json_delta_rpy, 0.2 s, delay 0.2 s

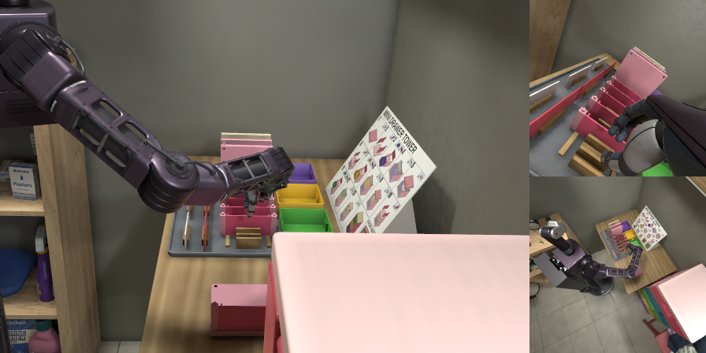R 500 -140 893, -12 15 -98, 34 93 10, 19, tips 13 24 104, 19 55 105, 6 55 105, -8 33 55, -18 33 50. Base. Camera 16 -1231 1525, 39 82 -42, 91 -41 5

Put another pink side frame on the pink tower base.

{"arm": {"position": {"x": 1.4, "y": 5.1, "z": -10.0}, "rotation": {"roll": 0.2, "pitch": 0.1, "yaw": 0.1}}}
